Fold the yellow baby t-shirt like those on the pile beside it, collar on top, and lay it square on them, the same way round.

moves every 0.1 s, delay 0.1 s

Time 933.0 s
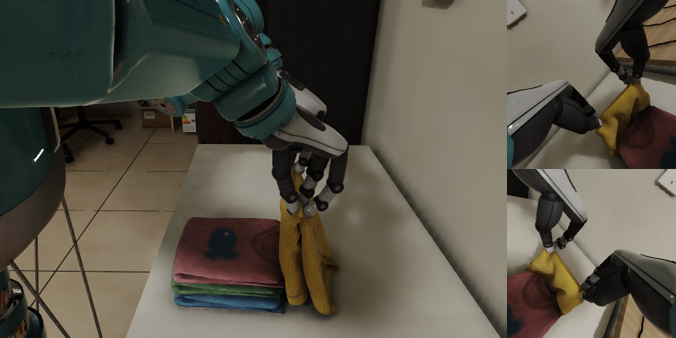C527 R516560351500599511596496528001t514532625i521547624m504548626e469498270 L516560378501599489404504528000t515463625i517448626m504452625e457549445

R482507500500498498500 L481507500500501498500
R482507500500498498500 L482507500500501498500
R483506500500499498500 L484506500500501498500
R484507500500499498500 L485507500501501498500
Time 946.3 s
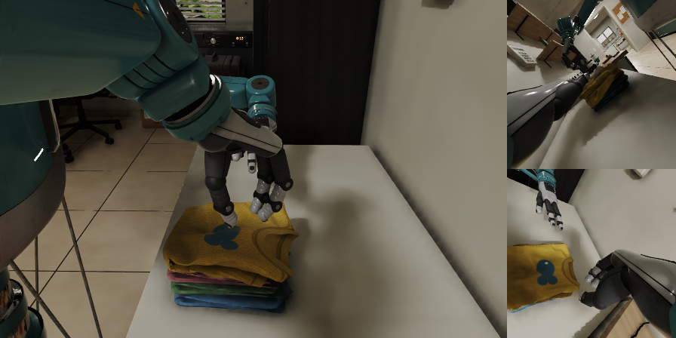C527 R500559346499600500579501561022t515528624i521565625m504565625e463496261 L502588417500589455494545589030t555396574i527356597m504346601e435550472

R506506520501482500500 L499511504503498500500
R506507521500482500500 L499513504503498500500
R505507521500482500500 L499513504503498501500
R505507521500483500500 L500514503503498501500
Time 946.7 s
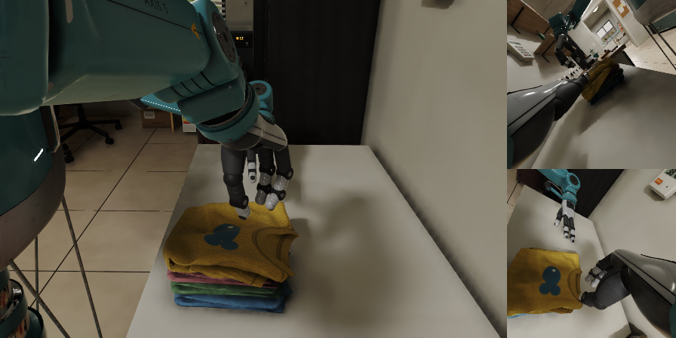C527 R503562355499600500560501580022t515528624i521565625m504565625e468496268 L502594419500591459491541591030t555396574i527356597m504346601e434551472

R505508521500483500500e511500520 L500514502503498501500
R505509521501483500500e510502520 L499515502502498501500
R505509520501483500500 L499514502502498501500
R504510519500484499500 L499513501503498501500
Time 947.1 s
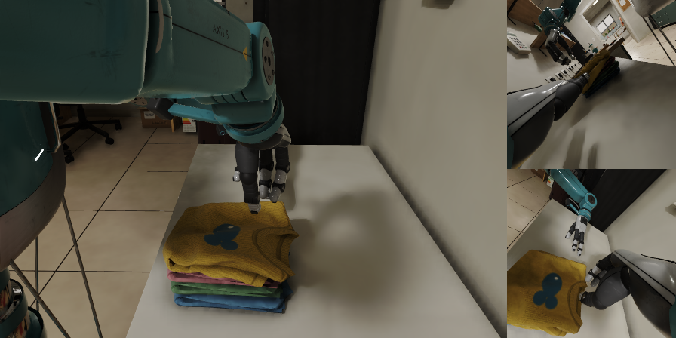C527 R505565364499600500538500593022t515528624i521565625m504565625e472498276 L502600420500593462488538592030t555396574i527356597m504346601e434552471

R504511518500485499500 L499513500
R503511518500486500500 L499512500501498500500
R503510517500487500500 L499511500501498500500
R503509515500487500500 L499510499501498501500
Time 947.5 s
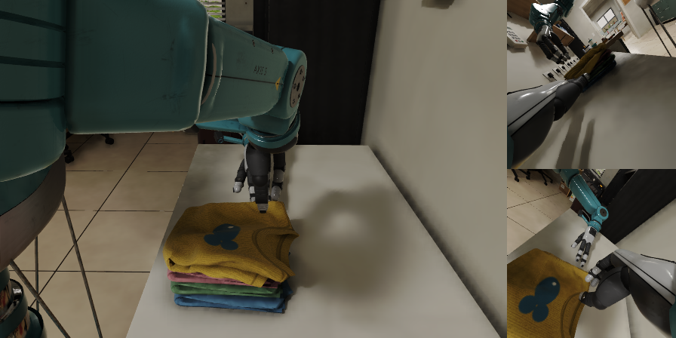C527 R506570372499600500517501599022t515528624i521565625m504565625e475504285 L501605420501593464485535592030t555396574i527356597m504346601e433553470

R503509514501488500500 L499509499
R502509512501490499500 L499508499501499500500
R502508510500492499500 L499507499501499500500
R501504506 L499504499
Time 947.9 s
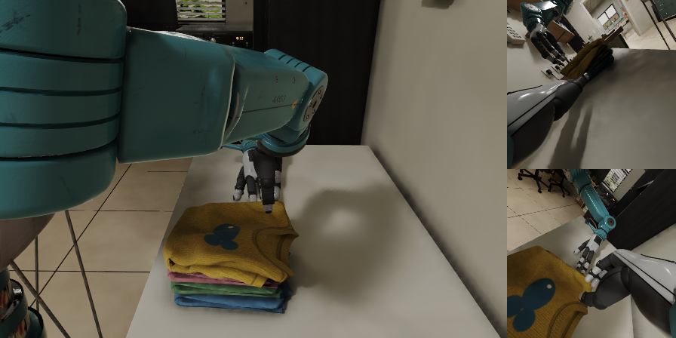C527 R507574377499600500502500600022t515528624i521565625m504565625e476510292 L501609419500594466483534592030t555396574i527356597m504346601e433554469

R500501502500498500500
hold
R500500500 L500500500
hold
R500503500
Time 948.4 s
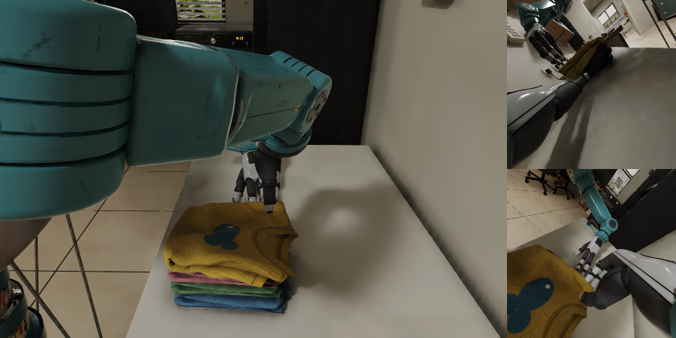C527 R507574377499600500500500600022t515528624i521565625m504565625e476511293 L501609419500594466483534592030t555396574i527356597m504346601e433554469

R500506500
R500509500501501500500
R500510500502501500500
R500510500
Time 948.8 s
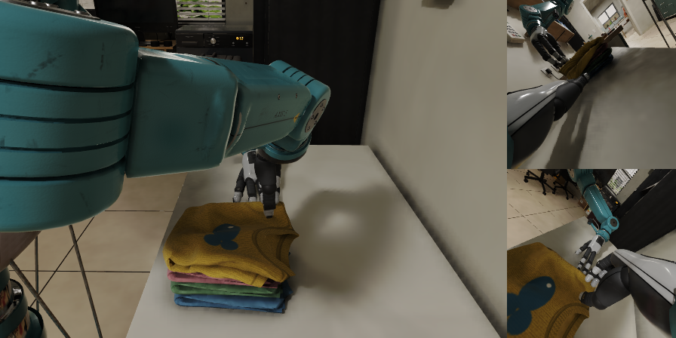C527 R507577378499600501501499600022t515528624i521565625m504565625e476513293 L501609419500594466483534592030t555396574i527356597m504346601e433554469

R501510500501500499500e500503500
R500509501501500499500 Le501498503
R500507500
R500504500501500500500
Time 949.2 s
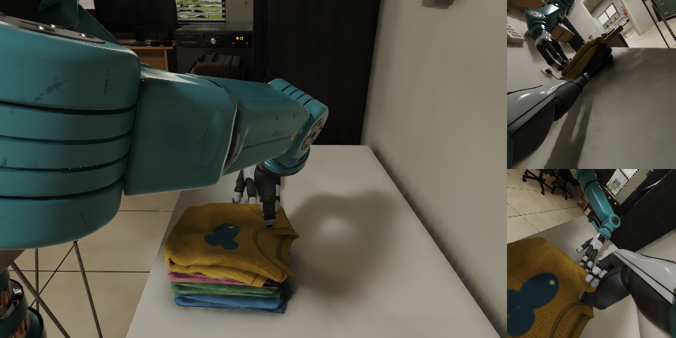C527 R507581378500600503501497600022t515528624i521565625m504565625e476514293 L501609419500594466483534592030t555396574i527356597m504346601e433554469

hold
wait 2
R500501500
R500503500
R500504500
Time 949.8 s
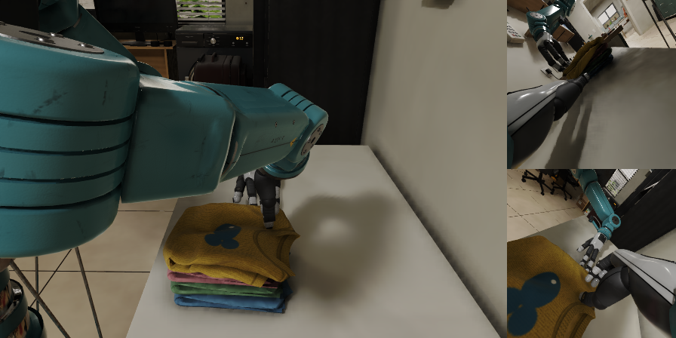C527 R508582378500600503501497600022t515528624i521565625m504565625e475515293 L501609419500594466483534592030t555396574i527356597m504346601e433554469

R500504500
R500504500
R500500500
hold
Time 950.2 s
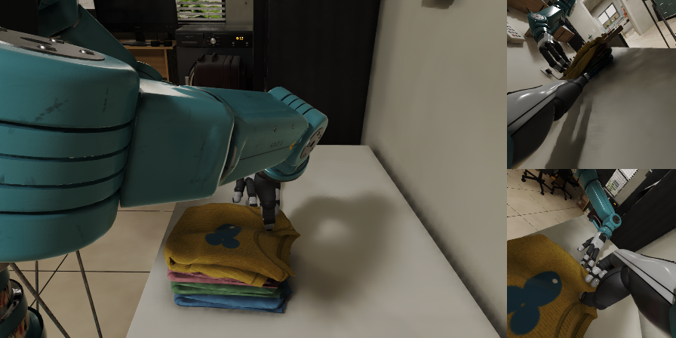C527 R508582378500600504501496600022t515528624i521565625m504565625e475516293 L501609419500594466483534592030t555396574i527356597m504346601e433554469

hold
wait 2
Ri500501500
Rt500503500i500497500m500496500
Rt500504500i500496500m500495500
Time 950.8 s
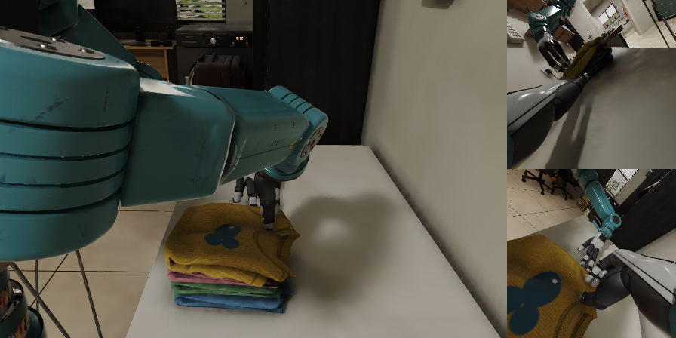C527 R507582378500600503501497600021t515528624i521565625m504565625e475516293 L501609419500594466483534592030t555396574i527356597m504346601e433554469

Rt500504500
R500502500t500504500i500496500m500495500
Rt500504500i500495500m500495500
Rt500505500m500495500
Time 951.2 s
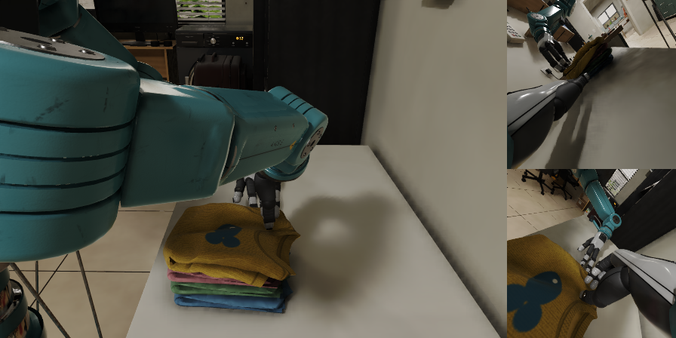C527 R508582378500600503501497600013t515532625i521560625m504558625e475516293 L501609419500594466483534592030t555396574i527356597m504346601e433554469

Rt500505500i500495500m500495500
Rt500506500i500495500m500495500
Rt500506500i500495500m500495500
Rt500507500i500494500m500495500
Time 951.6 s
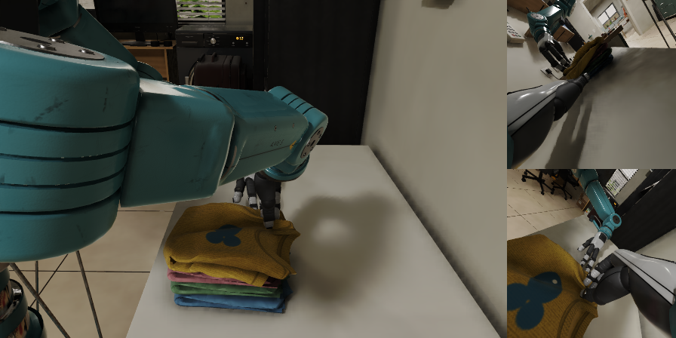C527 R508582378500600503501497600004t515535625i521555626m504553626e475516293 L501609419500594466483534592030t555396574i527356597m504346601e433554469

Rt500508499i500494499m500494500
Rt500510499i500493499
Rt500508498m500498499
R500501501t501514496i499492497m501497498
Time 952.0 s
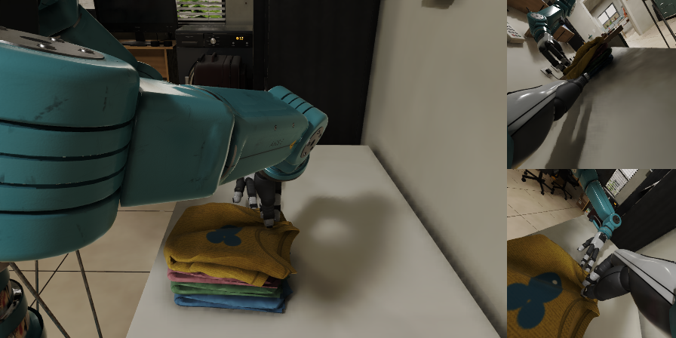C527 R508582378500600503501497600000t515537626i522551626m504549626e475516293 L501609419500594466483534592030t555396574i527356597m504346601e433554469

Rt501519494i498489496m501495497
Rt502520493i498489496m501494497
hold
Rt502519493
R500502500i500489496
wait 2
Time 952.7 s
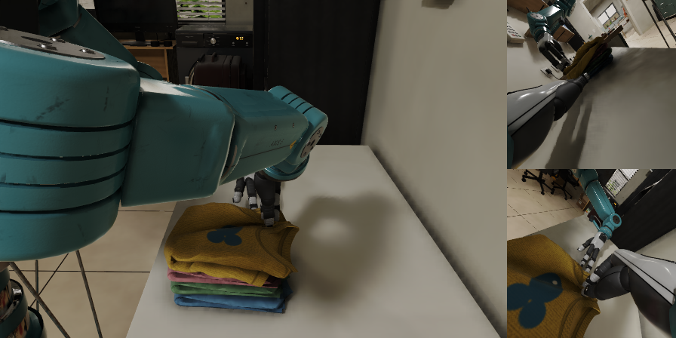C527 R508582378500600503501497600000t515538626i521550626m505549626e475516293 L501609419500594466483534592030t555396574i527356597m504346601e433554469

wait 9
R500498500
R500496500
R500494501
R500492501
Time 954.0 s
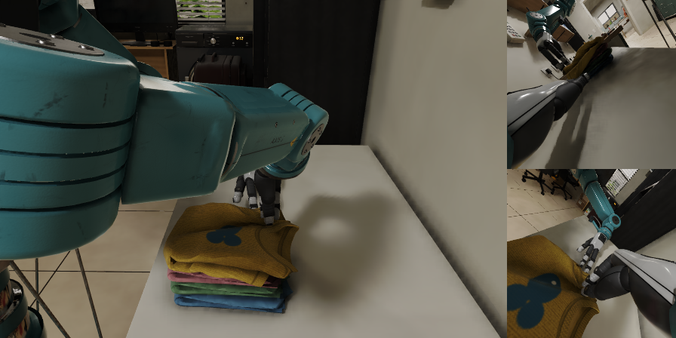C527 R508581378500600503501497600000t515539626i521550626m505549626e476515293 L501609419500594466483534592030t555396574i527356597m504346601e433554469

R500491501
R500491501500499500500
R499491502
R499490502
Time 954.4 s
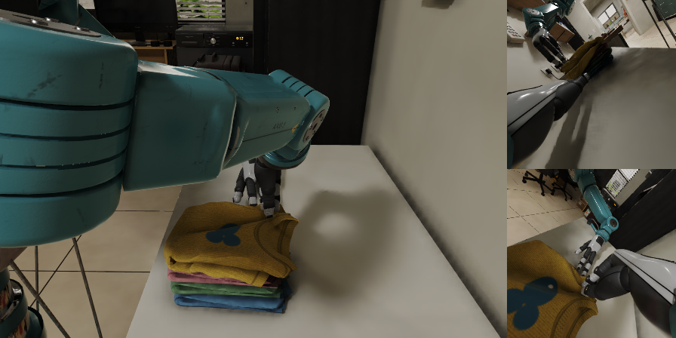C527 R507577378500600503500497600000t515539626i521550626m505549626e476513292 L501609419500594466483534592030t555396574i527356597m504346601e433554469

R500490503
R500491503
R499492503
R499493503
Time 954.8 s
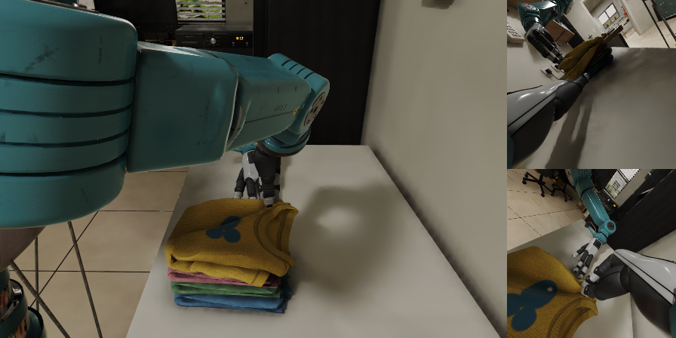C527 R507573380500600503500497600000t515539626i521550626m505549626e476511293 L501609419500594466483534592030t555396574i527356597m504346601e433554469

R499494504
R499495503
R500497502
hold
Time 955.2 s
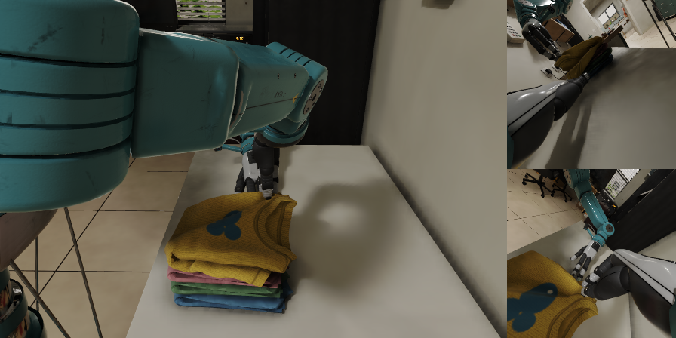C527 R507571381500600503500497600000t515539626i521550626m505549626e477510293 L501609419500594466483534592030t555396574i527356597m504346601e433554469

hold
R500500500
hold
L500502498
L500503496
L500503495
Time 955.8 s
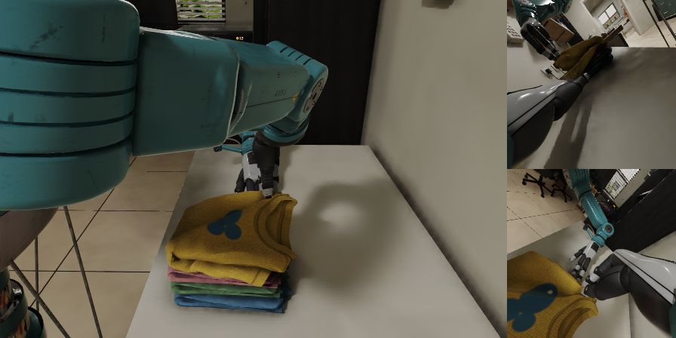C527 R507571381500600503500497600000t515539626i521550626m505549626e477510293 L501610418500594466483534592030t555396574i527356597m504346601e433554469

L499503495
L499503495
L500502495
L500501494
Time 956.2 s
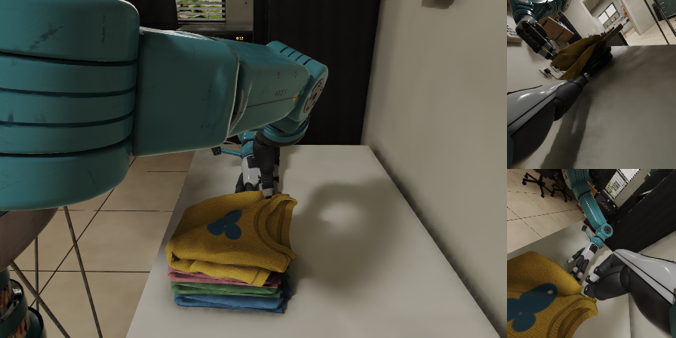C527 R507571381500600503500497600000t515539626i521550626m505549626e477510293 L500611416500594466483534593030t555396574i527356597m504346601e433555468

L500500494
L500500494
L500500494
L500499494
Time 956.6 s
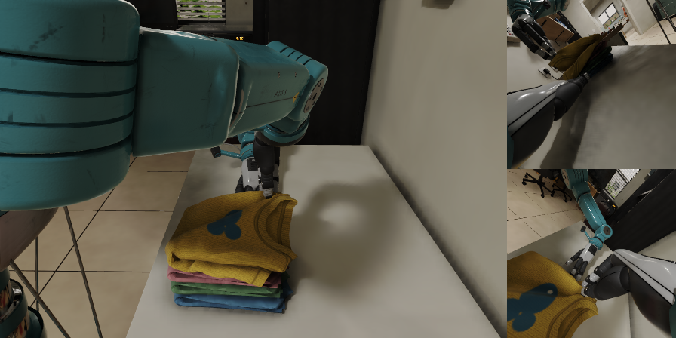C527 R507571381500600503500497600000t515539626i521550626m505549626e477510293 L500611414500594466483534592030t555396574i527356597m504346601e433555467

L500500495
L500500495
L500499495
L500497497
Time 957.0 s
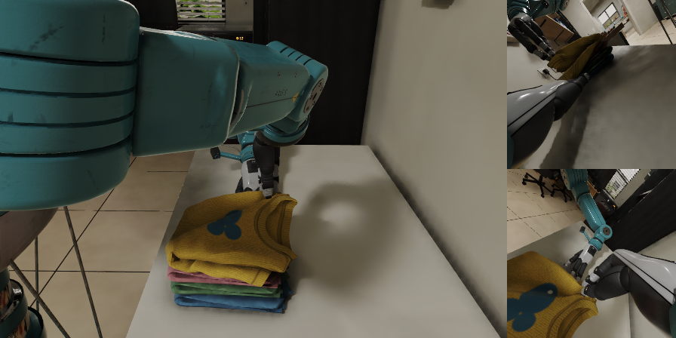C527 R507571381500600503500497600000t515539626i521550626m505549626e477510293 L500611411500594466483534593030t555396574i527356597m504346601e433556466

L500496499
L500495500
L500494500
L500494500
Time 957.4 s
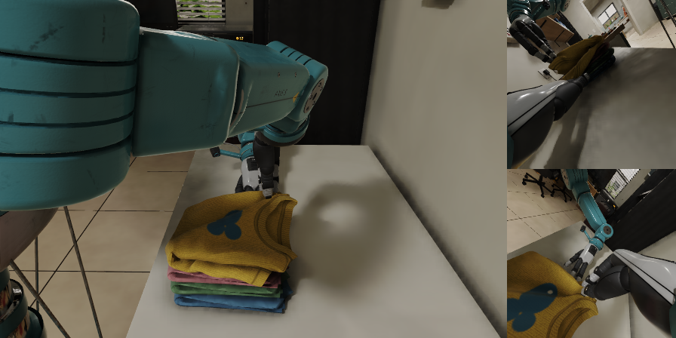C527 R507571381500600503500497600000t515539626i521550626m505549626e477510293 L500609411500594466483534593030t555396574i527356597m504346601e433555467

L500494500
L500494500
L500494500
L500494500
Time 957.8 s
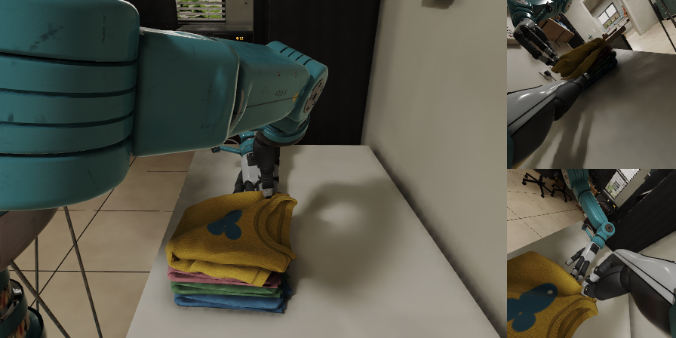C527 R507571381500600503500497600000t515539626i521550626m505549626e477510293 L500606411500594466483534593030t555396574i527356597m504346601e433555468

L500494499
L500495500
L500495500
L500494499
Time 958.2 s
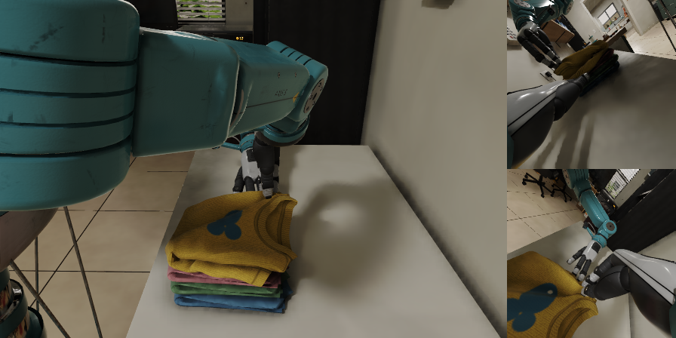C527 R507571381500600503500497600000t515539626i521550626m505549626e477510293 L500604411500594466483534592030t555396574i527356597m504346602e433554469

L500494499
L500495499
L500495498
L500494498
